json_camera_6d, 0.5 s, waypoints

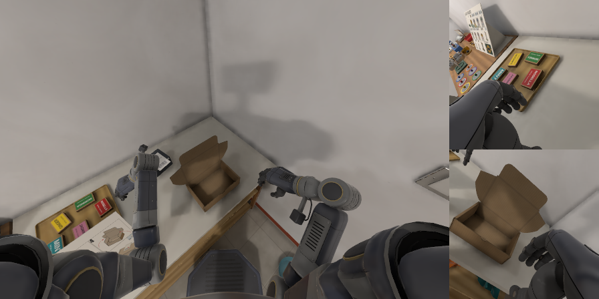R 160 146 558, -11 53 84, -66 -67 33, 39, tips 15 20 125, 21 73 126, 4 74 126, -13 74 122, -27 76 109. L -398 176 672, -6 59 81, 96 -17 20, 68, tips 15 -5 124, 21 -88 126, 4 -88 126, -12 -89 121, -27 -91 109. Base. Camera 776, 0 -64 -77
{"right": {"position": [0.160, 0.146, 0.558], "rotation": [-0.745, 0.517, -0.421, -0.658, -0.674, 0.335], "gripper": 0.039, "thumb": [0.015, 0.020, 0.125], "index": [0.021, 0.073, 0.126], "middle": [0.004, 0.074, 0.126], "ring": [-0.013, 0.074, 0.122], "little": [-0.027, 0.076, 0.109]}, "left": {"position": [-0.398, 0.176, 0.672], "rotation": [-0.257, -0.790, 0.556, 0.964, -0.171, 0.202], "gripper": 0.068, "thumb": [0.015, -0.005, 0.124], "index": [0.021, -0.088, 0.126], "middle": [0.004, -0.088, 0.126], "ring": [-0.012, -0.089, 0.121], "little": [-0.027, -0.091, 0.109]}, "base": [0.000, 0.000, 0.000]}

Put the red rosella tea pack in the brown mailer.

{"right": {"position": [0.160, 0.146, 0.558], "rotation": [-0.745, 0.518, -0.421, -0.658, -0.674, 0.335], "gripper": 0.038, "thumb": [0.015, 0.020, 0.125], "index": [0.021, 0.073, 0.126], "middle": [0.004, 0.074, 0.126], "ring": [-0.013, 0.074, 0.122], "little": [-0.027, 0.076, 0.109]}, "left": {"position": [-0.487, 0.159, 0.696], "rotation": [-0.575, -0.664, 0.477, 0.817, -0.436, 0.377], "gripper": 0.068, "thumb": [0.015, -0.005, 0.124], "index": [0.021, -0.088, 0.126], "middle": [0.004, -0.088, 0.125], "ring": [-0.012, -0.089, 0.121], "little": [-0.027, -0.091, 0.108]}, "base": [0.000, 0.000, 0.000]}
